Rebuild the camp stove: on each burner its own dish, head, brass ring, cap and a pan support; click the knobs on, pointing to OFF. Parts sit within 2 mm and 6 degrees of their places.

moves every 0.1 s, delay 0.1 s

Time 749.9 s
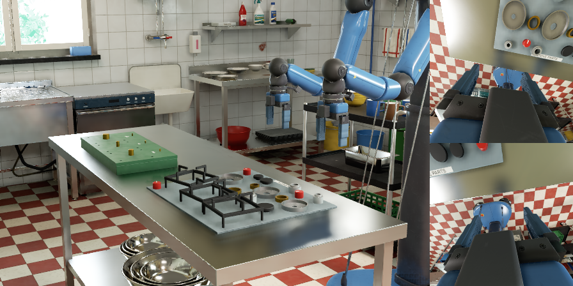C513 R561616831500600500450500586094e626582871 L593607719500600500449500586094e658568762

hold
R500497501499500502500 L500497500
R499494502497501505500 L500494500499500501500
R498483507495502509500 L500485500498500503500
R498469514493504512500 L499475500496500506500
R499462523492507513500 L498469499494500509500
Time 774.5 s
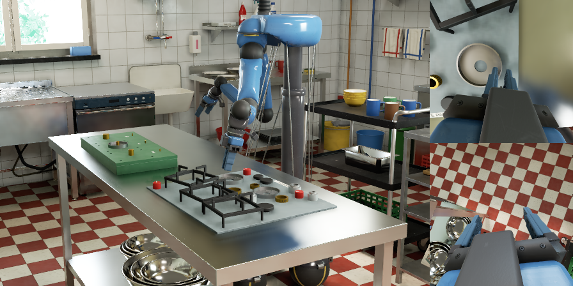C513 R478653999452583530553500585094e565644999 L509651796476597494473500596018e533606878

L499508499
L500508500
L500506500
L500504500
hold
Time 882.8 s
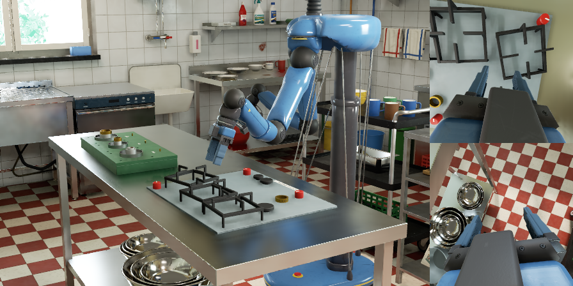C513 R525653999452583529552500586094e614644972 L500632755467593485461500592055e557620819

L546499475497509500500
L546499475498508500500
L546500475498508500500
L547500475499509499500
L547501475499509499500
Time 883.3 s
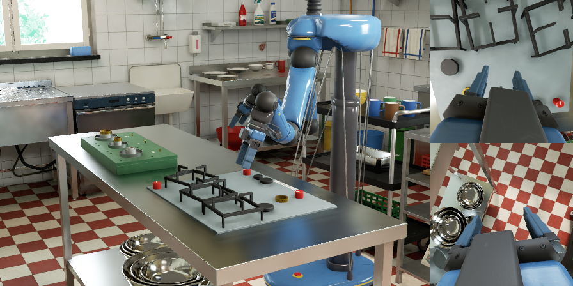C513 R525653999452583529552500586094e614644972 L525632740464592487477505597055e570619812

L546505476499509499500
L545511477500508498500
L538520480501507498500
L530529485503506499500
L519532492503503499500
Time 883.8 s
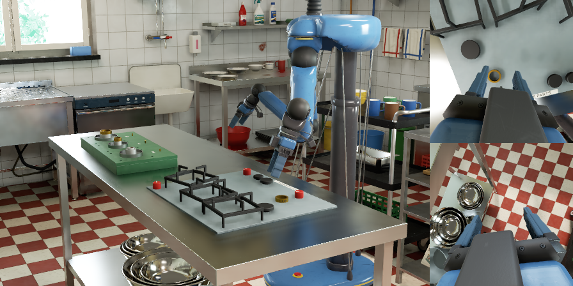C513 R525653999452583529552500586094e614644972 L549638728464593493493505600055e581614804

L509528496503501499500
L503519499
L501509500
hold
hold
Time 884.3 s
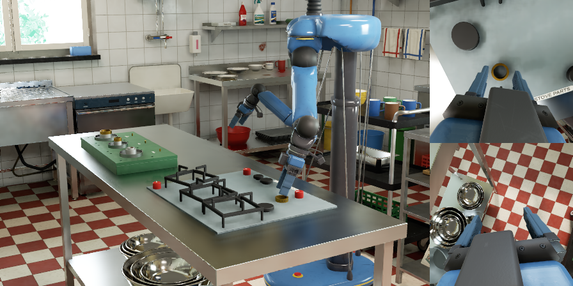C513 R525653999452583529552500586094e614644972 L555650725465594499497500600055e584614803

L500500500
hold
hold
hold
L499502499
L499506499
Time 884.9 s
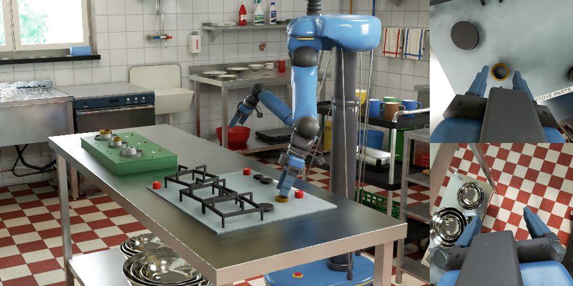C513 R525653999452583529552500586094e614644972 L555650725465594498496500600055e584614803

L500508499
L500509500
L500508500
L500507500
L500504500
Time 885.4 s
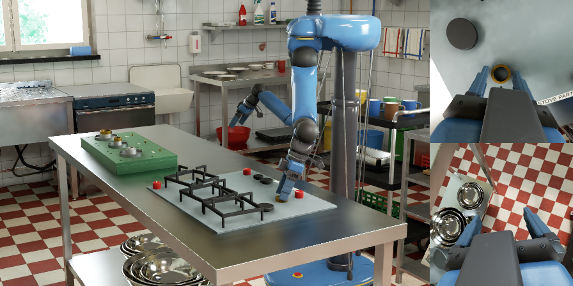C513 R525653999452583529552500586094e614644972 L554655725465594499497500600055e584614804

L500502500
hold
L500500500500500500460
L500499500500500500460
L500499500500500500460
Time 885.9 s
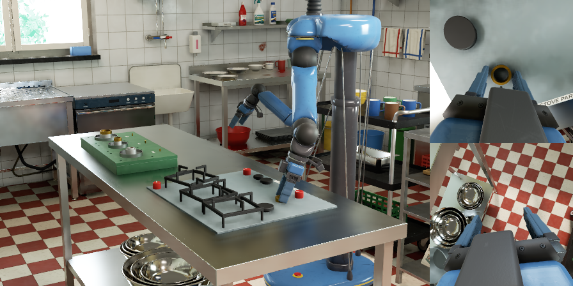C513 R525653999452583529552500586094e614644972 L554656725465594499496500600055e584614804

hold
L500500500500500500460
L500500500500500500490
L500497500500500500490
L500492501500500500490
L496480503498500500500
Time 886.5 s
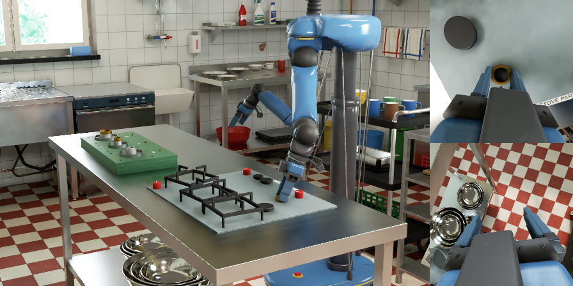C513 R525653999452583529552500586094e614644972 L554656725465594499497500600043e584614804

L489466508496500501500
L481459514494500502500
L474460520493500502500
L467468525494500503500
L462480530497499503500
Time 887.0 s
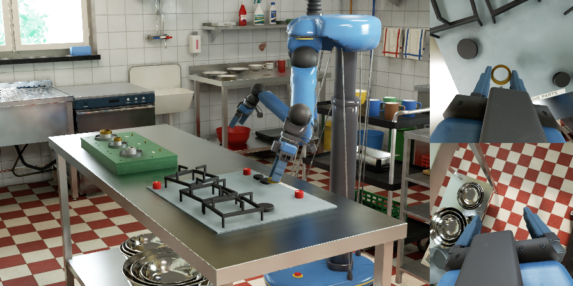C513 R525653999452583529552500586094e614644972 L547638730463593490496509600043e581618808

L458490533499499503500
L457496534500499503500
L457499535501499503500
L457499535501500503500
L457499535501500503500
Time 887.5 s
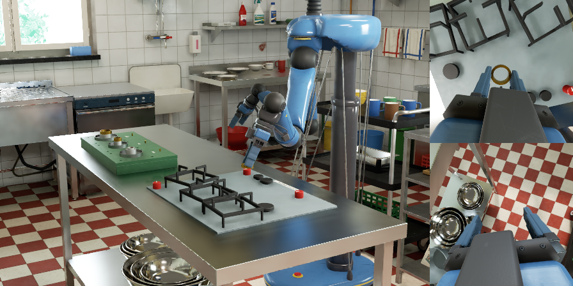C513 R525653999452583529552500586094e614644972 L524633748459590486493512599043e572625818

L457500535502499503500
L457500535502499502500
L458499535502500502500
L458499536503499501500
L458500536504499500500
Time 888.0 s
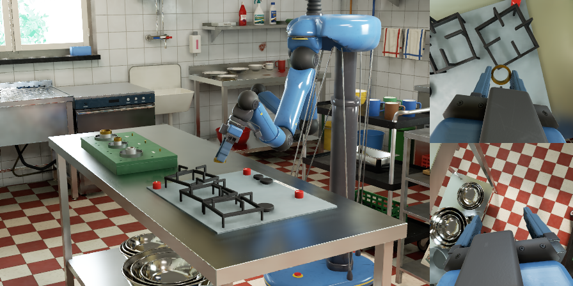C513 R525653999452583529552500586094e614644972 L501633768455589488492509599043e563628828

L458499535504499500500
L458499535504499500500
L458500535503499499500
L458499535502499499500
L459499535502499500500
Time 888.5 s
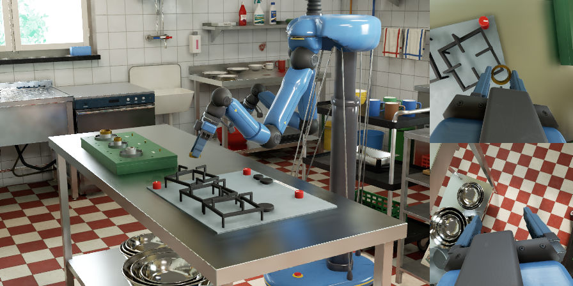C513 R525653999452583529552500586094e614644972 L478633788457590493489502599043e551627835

L459499535
L458499535
L458499535500499501500
L458499535500499502500
L458499535500499502500
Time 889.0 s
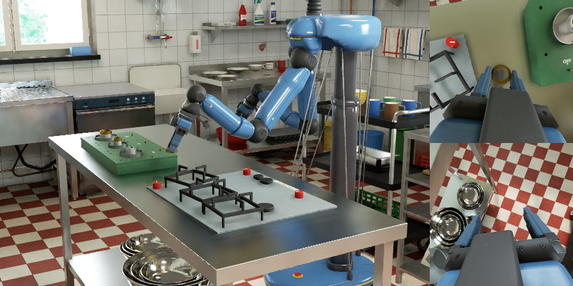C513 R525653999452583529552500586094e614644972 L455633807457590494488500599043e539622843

L458499534500499502500
L458499534500499502500
L458499534
L459499534500499501500
L462499531500499502500
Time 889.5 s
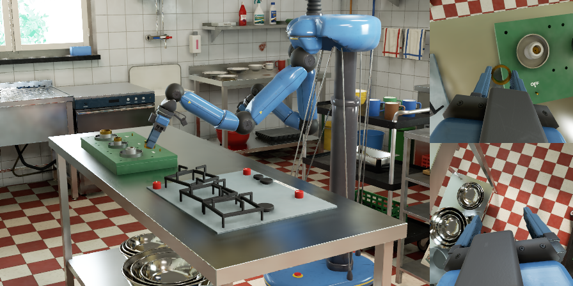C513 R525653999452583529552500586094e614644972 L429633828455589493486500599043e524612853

L467499527500499502500
L473498522
L480498516
L487499511500499501500
L493500505
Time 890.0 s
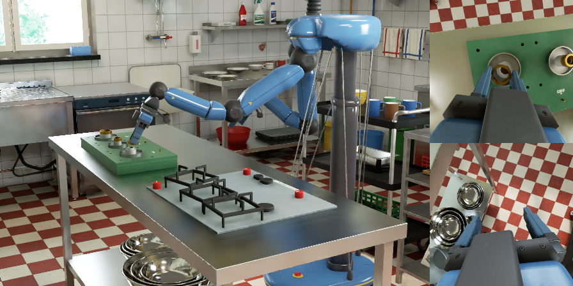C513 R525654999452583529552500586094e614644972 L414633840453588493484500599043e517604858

L497502502
L499504501
L500505501
L500503500
hold
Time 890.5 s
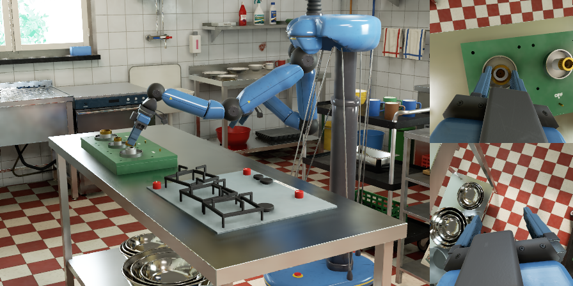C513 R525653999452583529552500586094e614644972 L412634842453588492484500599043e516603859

L501500500
hold
hold
hold
L501501500
L502503500
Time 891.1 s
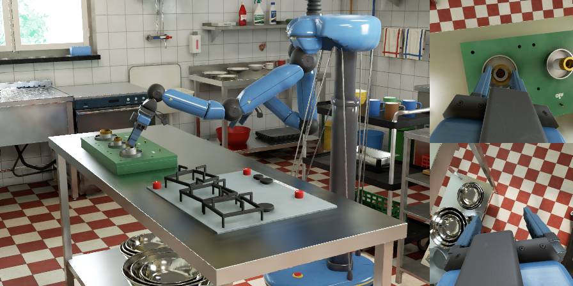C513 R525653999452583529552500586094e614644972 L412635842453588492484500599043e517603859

L502504500
L501504500
L499502500
L498501499500500499500
L498501499500500496500
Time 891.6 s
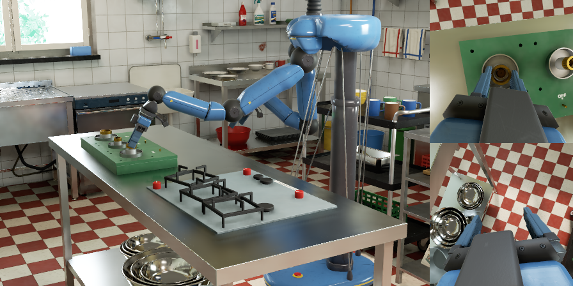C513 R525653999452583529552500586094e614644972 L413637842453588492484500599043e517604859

L499502500501500493500
L500502500501500491500
L501502501501500491500
L501501501501500495500
hold
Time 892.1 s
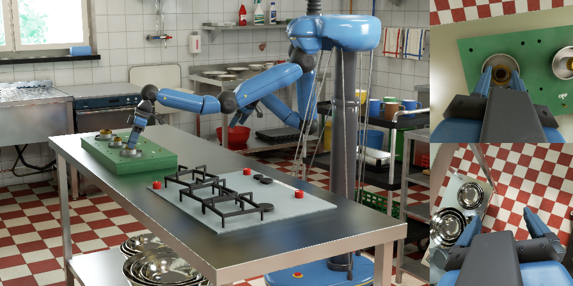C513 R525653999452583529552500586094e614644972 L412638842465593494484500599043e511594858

hold
hold
L500500500500500500512
hold
hold
hold
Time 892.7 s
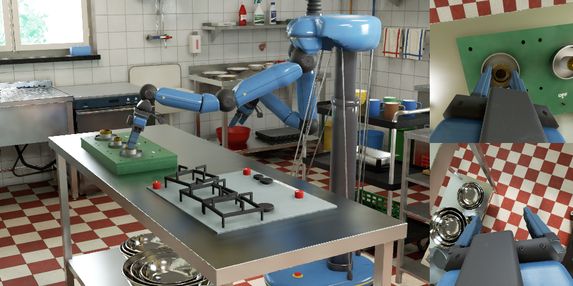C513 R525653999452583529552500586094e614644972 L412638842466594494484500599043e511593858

L501499500
L501494500
L500490499500500500514
L501486498
L505485495500499500500
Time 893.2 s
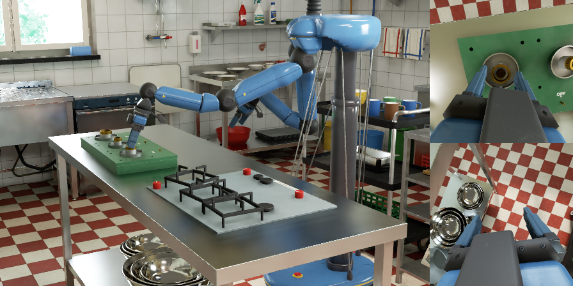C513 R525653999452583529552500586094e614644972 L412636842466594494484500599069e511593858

L512490487500498500500
L520497478500496500500
L528500469500495500500
L534500463500494500500
L537500459500493499500
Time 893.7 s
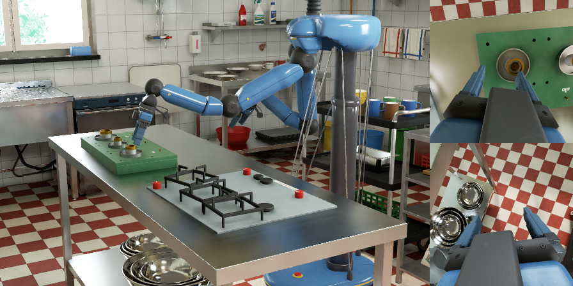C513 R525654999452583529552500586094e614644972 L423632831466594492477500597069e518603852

L538500459500493499500
L537500459500494500500
L537501459500494500500
L538500458500493500500
L538500459500493499500
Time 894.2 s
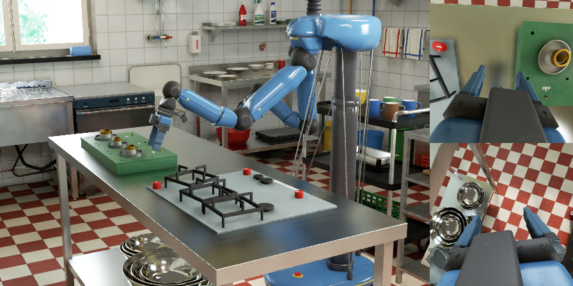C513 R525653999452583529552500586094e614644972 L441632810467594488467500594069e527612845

L537500459500493499500
L537500459500493500500
L538500459500493500500
L538500459500494500500
L537500459500494500500
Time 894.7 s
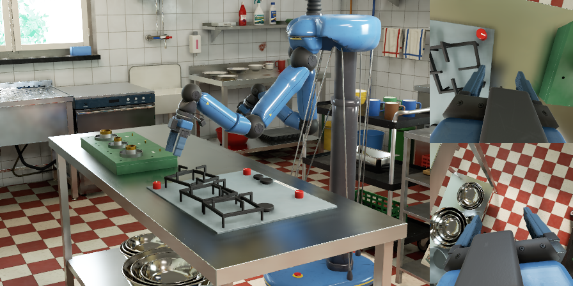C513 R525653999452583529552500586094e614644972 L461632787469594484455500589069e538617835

L538500459500493499500
L538500459500493499500
L537499459500493500500
L537499459500493500500
L538500459499493500500
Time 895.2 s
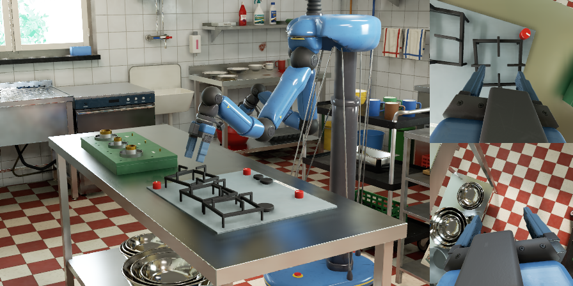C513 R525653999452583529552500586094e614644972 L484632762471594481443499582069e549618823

L538500459499494500500
L538500459500494500500
L537499459500493500500
L537499459500493499500
L538500459500493499500
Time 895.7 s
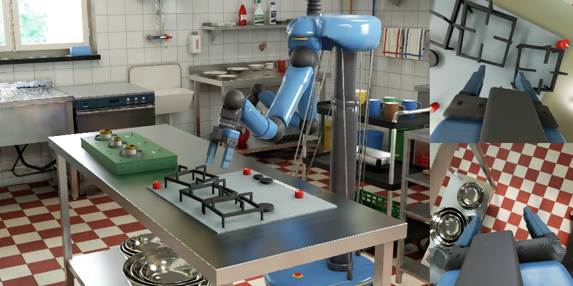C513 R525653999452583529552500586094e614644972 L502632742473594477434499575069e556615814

L538499459499493500500
L538499460499493500500
L538500459500494500500
L537503459500494500500
L536507461499493500500
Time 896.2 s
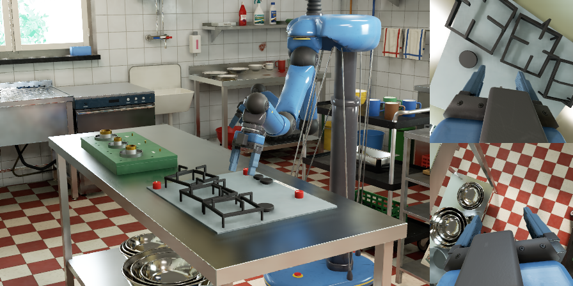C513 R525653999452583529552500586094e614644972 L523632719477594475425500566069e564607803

L531518467499494500500
L525527473500495500500
L516532483
L508530491499499500500
L502521497
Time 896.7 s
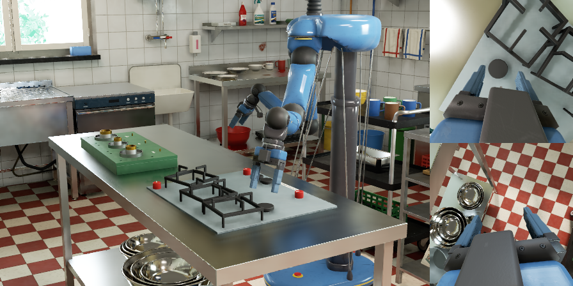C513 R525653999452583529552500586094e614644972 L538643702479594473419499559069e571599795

L500510500
L500504501
hold
hold
hold
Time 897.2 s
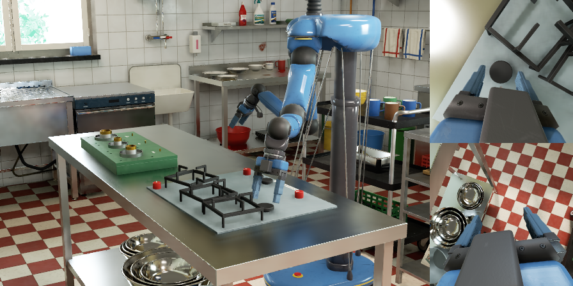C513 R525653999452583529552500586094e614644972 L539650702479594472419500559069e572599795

L499503500
L499507501
L499509501
L500511500
L500509500
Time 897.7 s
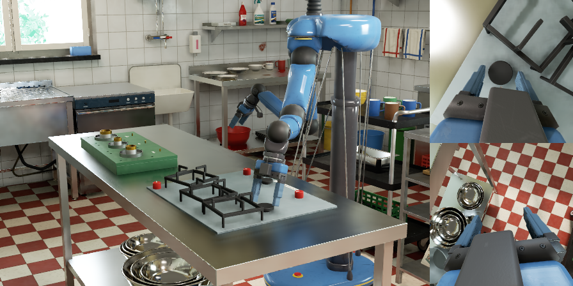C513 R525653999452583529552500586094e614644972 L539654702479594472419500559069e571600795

L500507500
L500505500
L500502500
hold
L500500500500500500460
L500500500500500500460
L500500500500500500460
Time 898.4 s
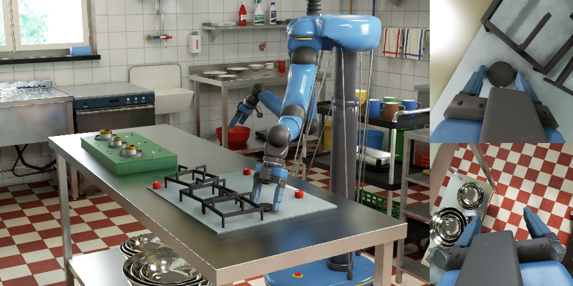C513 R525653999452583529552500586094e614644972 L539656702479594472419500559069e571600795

hold
L500499500500500500460
L500499500500500500490
L500498500500500500490
L500495500500500500490
L500488500
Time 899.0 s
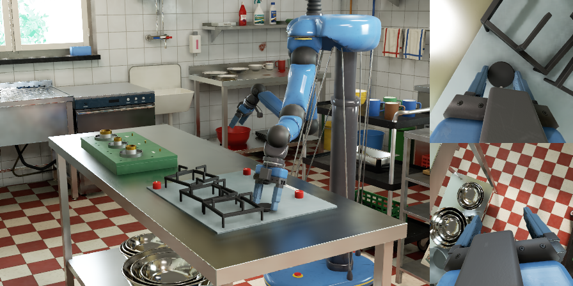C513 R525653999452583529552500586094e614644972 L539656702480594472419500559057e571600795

L500476500
L501465501
L501460501
L501462501
L500472500
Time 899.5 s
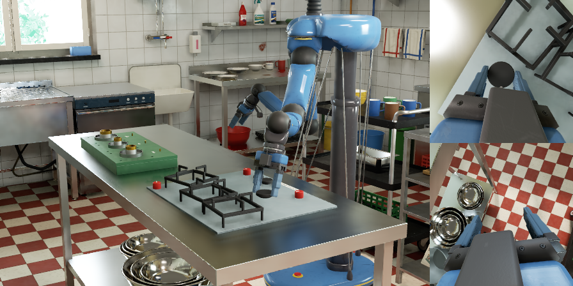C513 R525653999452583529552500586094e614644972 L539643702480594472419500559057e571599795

L500483500
L500493500
hold
L500499500
hold
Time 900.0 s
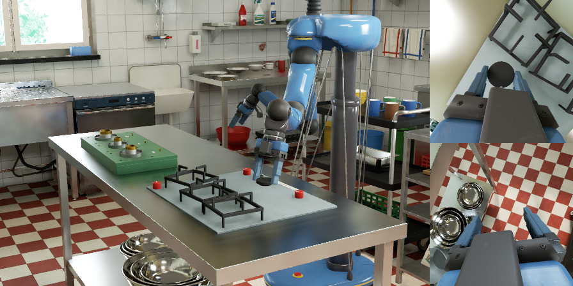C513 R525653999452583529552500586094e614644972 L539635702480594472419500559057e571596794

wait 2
B502498500
B507491500
B513482499
B520473499
B526466498
B532459498
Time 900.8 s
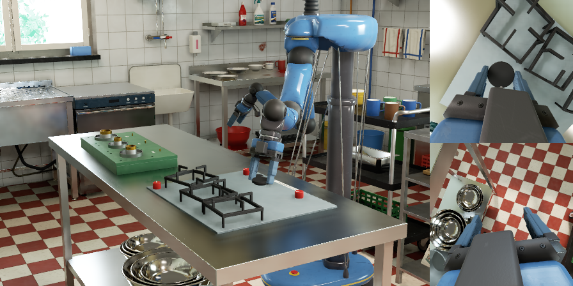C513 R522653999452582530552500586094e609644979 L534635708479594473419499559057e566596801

B536454498
B538450498
B539449498
B539449498
B538450498
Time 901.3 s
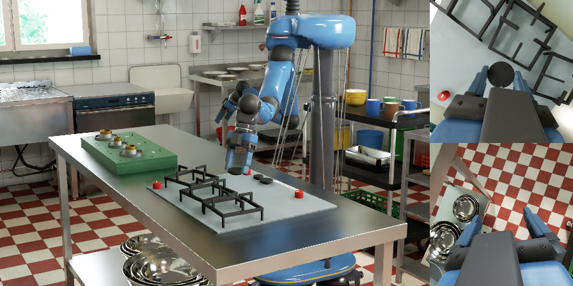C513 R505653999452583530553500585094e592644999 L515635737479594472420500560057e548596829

B536452498
B533457498
B528464499
B523471499
B516479499
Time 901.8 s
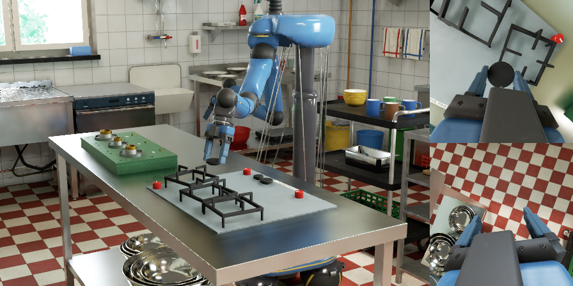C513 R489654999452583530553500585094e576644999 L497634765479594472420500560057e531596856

B510487499
hold
hold
hold
hold
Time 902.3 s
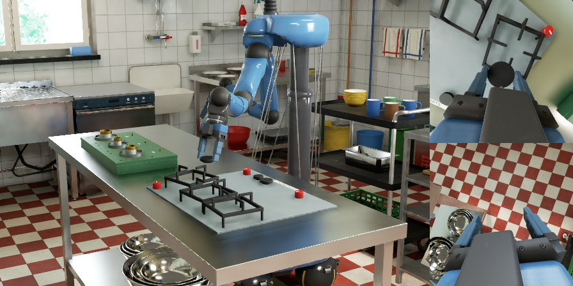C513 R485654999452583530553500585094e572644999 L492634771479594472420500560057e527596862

hold
hold
hold
hold
hold
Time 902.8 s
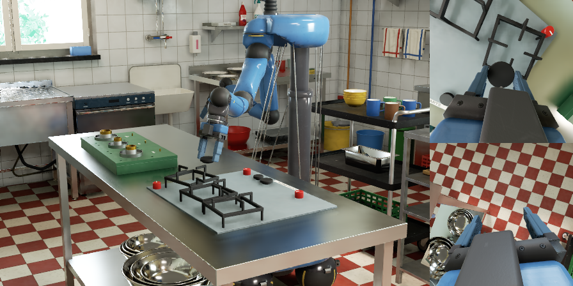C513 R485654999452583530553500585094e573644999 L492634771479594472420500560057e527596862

hold
L498496503
L494492508
L487492516500501500500
L480493525500502500500
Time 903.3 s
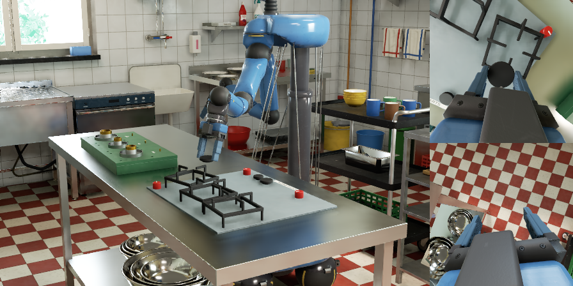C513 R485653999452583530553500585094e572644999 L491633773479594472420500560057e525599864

L473495533500503500500
L468498539500503500500
L466499542500503500500
L465499543500503500500
L465499543501503500500
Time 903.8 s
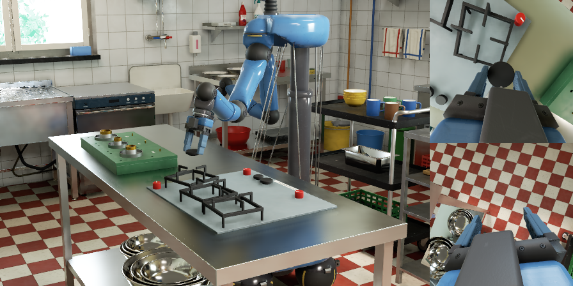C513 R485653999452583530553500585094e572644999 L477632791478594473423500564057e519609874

L465499543501503500500
L465499542500503500500
L465500542500503500500
L465499542500504500500
L465499542500504500500
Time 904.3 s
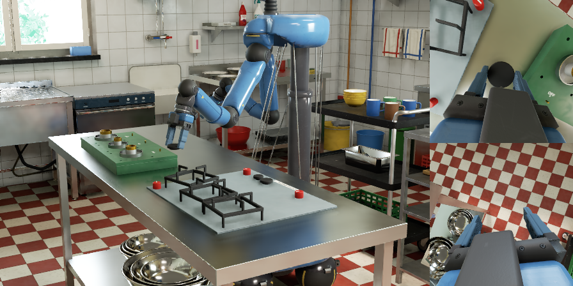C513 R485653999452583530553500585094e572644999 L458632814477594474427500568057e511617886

L466499543501503500500
L466499542500503500500
L465499542500503501500
L465499543500503501500
L466499542500503500500
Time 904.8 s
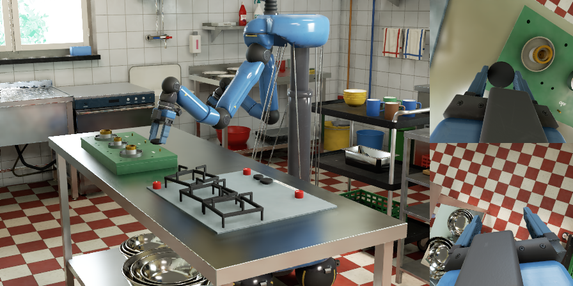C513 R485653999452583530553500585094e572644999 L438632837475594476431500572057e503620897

L466499542500503500500
L465498542501503500500
L466498542501503500500
L466499542500503500500
L465499542500503501500
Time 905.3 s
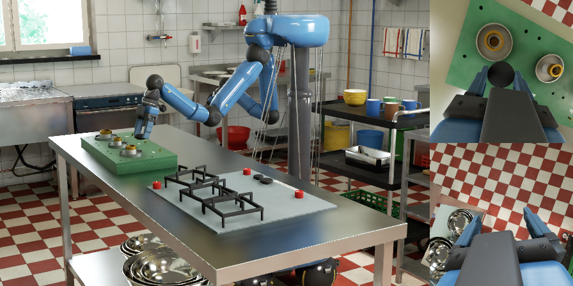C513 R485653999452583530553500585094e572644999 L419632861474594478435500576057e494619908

L465498542500504501500
L466499542500504500500
L466499542500503500500
L466498543500503501500
L466498543500503501500
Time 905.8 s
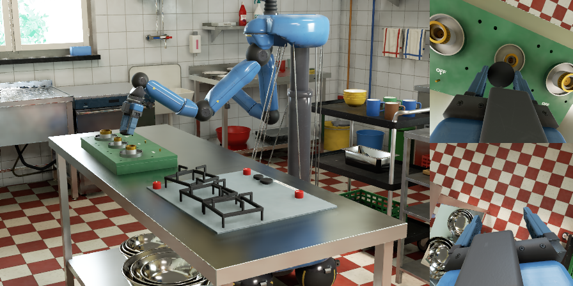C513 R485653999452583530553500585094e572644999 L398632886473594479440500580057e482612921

L466498542500503500500
L466498541500503500500
L468498540500503501500
L472499536500503501500
L475499531500503500500
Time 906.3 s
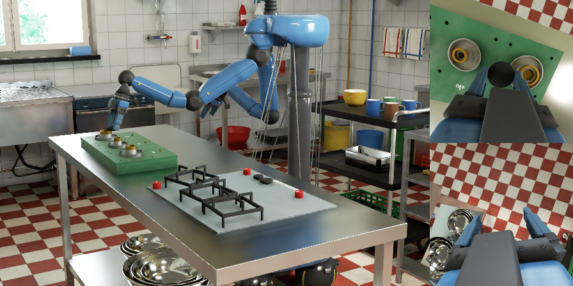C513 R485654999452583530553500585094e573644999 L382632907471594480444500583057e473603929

L481498523
L487498516
L492499510501501501500
L496499505
L499501501
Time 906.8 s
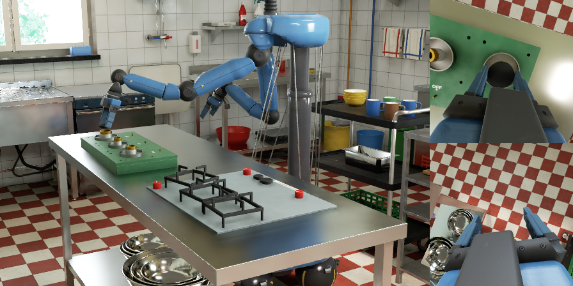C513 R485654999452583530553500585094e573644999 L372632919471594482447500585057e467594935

L500502500
hold
L501500500
L501500500
hold
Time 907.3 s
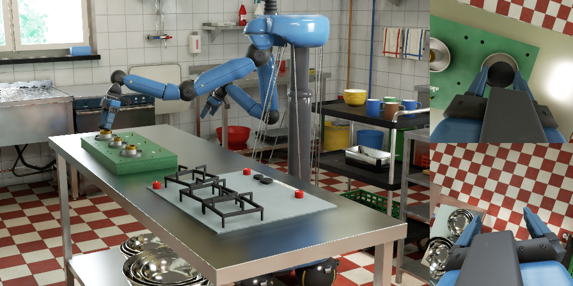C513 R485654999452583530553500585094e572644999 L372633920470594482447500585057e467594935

hold
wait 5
L502500501
L503503502
L502504501
L501503500499500500500
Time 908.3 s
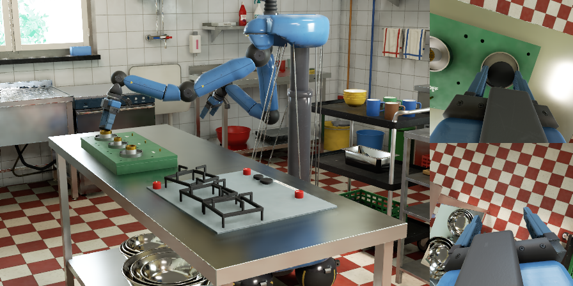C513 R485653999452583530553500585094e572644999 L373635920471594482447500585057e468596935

L500502500
L500502501
L500501501
L501502501
L501501500
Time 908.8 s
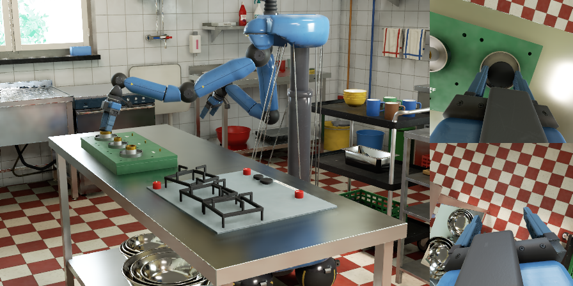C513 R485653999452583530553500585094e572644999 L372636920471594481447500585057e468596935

hold
hold
L500499500500500500512
hold
hold
hold
